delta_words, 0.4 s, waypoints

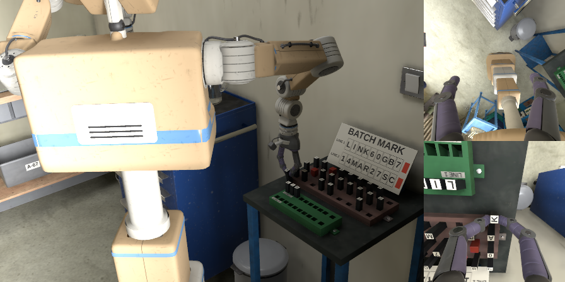R 203 803 1377, 0 100 0, -57 0 82, 9, tips 0 -13 146, 0 12 146. L -307 470 1490, 0 100 0, 100 0 -9, 126, tips 0 75 146, 0 -74 147. Base. Camera 859, -3 44 90, 100 8 0

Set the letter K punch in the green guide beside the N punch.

R right 8 away 6 tipaway 0 close 9t500512495i500482492 L right 0 tipaway 0 B500500500
